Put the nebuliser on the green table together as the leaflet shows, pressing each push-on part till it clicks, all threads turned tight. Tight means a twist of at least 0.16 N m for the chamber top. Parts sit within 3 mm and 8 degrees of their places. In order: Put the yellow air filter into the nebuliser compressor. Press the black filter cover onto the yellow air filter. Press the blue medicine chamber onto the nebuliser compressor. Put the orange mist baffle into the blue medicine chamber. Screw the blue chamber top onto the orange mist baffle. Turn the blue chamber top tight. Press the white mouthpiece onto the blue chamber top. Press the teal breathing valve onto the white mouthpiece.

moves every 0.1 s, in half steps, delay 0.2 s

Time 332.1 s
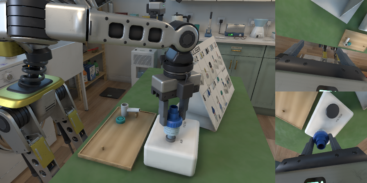C525 R523574358500600500591500541049e452511346 L521537471500600500469500405110e480487531

R502500502500522500500
R502500502500520500500
R502500502500518500500
R502500502500514500500
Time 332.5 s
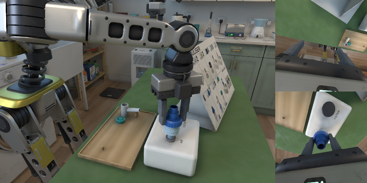C525 R523574358500600500597500525049e452510346 L521537471500600500468500405110e480487531

R500500500500498500500
hold
hold
hold
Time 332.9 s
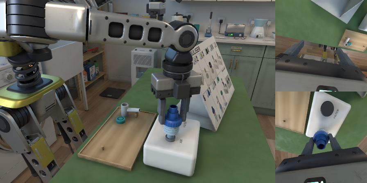C525 R523574358500600500597500524049e452510346 L521537471500600500469500405110e480487531

hold
R502500500500498500516
hold
hold
R500500500500500500500
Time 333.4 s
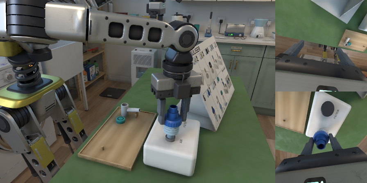C525 R523574358500600500597500525065e452510346 L521537471500600500468500405110e480487531

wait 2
R500478498500494500500
R498456502500488500500
R491442517500480500500
R480450533500474500500
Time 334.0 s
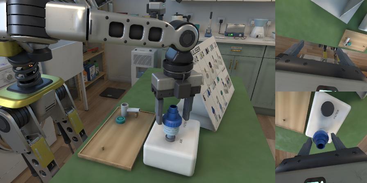C525 R523570358500600500596499528065e452508346 L521537471500600500468500405110e480487531

R467484556500468500500
R456520575500466500500
R453538583500464502500
R452540581500464502500
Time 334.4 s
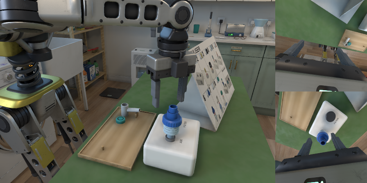C525 R517565367501600500589499546065e449504343 L521537471500600500468500405110e480487531

R454540581500464500500
R454540579500464500500
R454538579500464500500
R454538581500464500500
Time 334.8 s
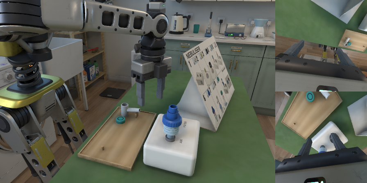C525 R507573384501600500573500568065e450506343 L521537471500600500469500405110e480487531

R453540583502464500500
R451542585502466502500
R453542585500468502500
R454542581500472500500e527514545
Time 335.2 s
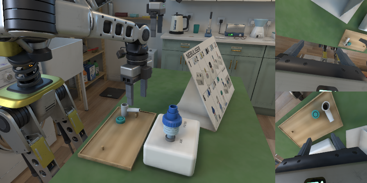C525 R497582401501600500553499585065e453510348 L521537471500600500468500405110e480487531

R463540562500480500500
R476538539500488500500
R489524519
hold
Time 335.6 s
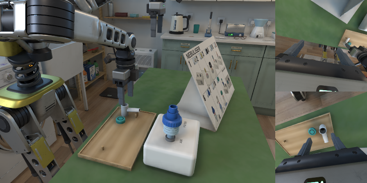C525 R487592417500600500536500593065e458513356 L521537471500600500468500405110e480487531

R500500500
R500500500502500500484
hold
R500500500500500500500
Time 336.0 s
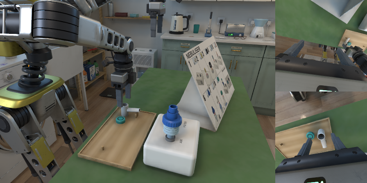C525 R487593418500600500536500593062e458514356 L521537471500600500468500405110e480487531

hold
hold
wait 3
R502520498
R502538498
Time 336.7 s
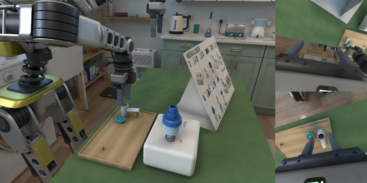C525 R487593418500600500536500593049e458514356 L521537471500600500469500405110e480487531

R502546498
R502538500
R500524500
hold
